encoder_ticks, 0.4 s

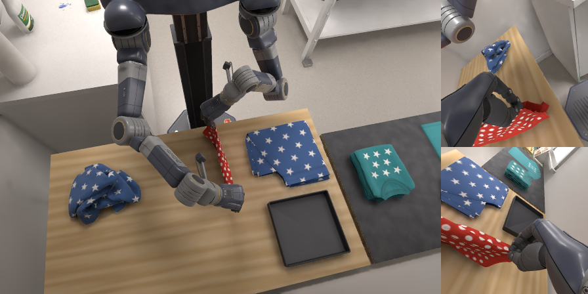R joints 9 70 -53 50 80 -79 -53, 602 -1 983, 0 1 -100, 14 99 1, 0, tips 15 44 123, 18 56 125, 5 50 124, -13 48 122, -28 50 109. L joints 28 31 -61 127 55 -101 -18, 285 3 982, -1 1 -100, -8 100 1, 0, tips 13 -43 122, 21 -45 124, 8 -53 126, -13 -48 122, -27 -49 110. Torso joints 609. Base. Camera 781 -87 1852, -39 10 -92, 22 97 1
2155,2846,1444,2613,2956,1149,1450,0,15,44,123,18,56,125,5,50,124,-13,48,122,-28,50,109,2368,2397,1353,3492,2673,894,1846,0,13,-43,122,21,-45,124,8,-53,126,-13,-48,122,-27,-49,110,609,0,0,2048

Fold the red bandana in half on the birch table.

2164,2837,1443,2613,2955,1150,1439,0,21,80,101,20,36,115,5,40,120,-13,48,122,-28,50,109,2360,2387,1340,3483,2651,910,1843,0,20,-75,103,18,-26,113,5,-39,119,-13,-47,122,-27,-49,110,609,0,0,2048
